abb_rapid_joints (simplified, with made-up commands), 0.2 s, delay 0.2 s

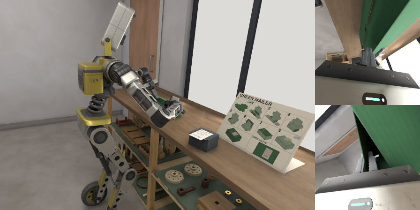R joints 28 47 -47 100 132 -33 28, 464 -71 913, 32 94 -14, -38 -1 -92, 9. L joints 54 29 -61 123 55 -78 164, 392 -21 945, 29 -53 -80, 94 0 34, 0. Torso joints 399. Base. Camera -369 -1216 1330, 52 80 -30, 85 -53 6
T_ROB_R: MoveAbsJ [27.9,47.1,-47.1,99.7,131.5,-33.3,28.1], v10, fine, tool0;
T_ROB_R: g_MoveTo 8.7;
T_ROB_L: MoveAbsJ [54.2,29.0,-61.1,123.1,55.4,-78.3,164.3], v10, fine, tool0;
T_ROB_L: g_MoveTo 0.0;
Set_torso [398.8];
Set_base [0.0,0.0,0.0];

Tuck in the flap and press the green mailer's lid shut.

T_ROB_R: MoveAbsJ [26.8,46.6,-46.3,99.5,131.9,-33.5,26.2], v30, fine, tool0;
T_ROB_R: g_MoveTo 0.1;
T_ROB_L: MoveAbsJ [55.9,32.4,-57.2,117.7,62.3,-76.7,156.1], v150, fine, tool0;
T_ROB_L: g_MoveTo 0.5;
Set_base [-0.2,0.0,0.0];
